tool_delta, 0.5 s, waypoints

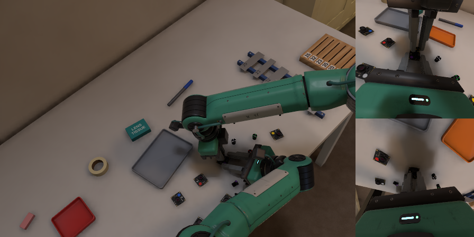R 12 834 430, 25 97 -4, 14 1 99, 13. L 37 854 415, -78 46 43, 49 0 87, 31. Camera 870, -11 82 56, 99 13 0

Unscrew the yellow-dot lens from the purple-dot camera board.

R498498500485500444497 L500500500500500501490
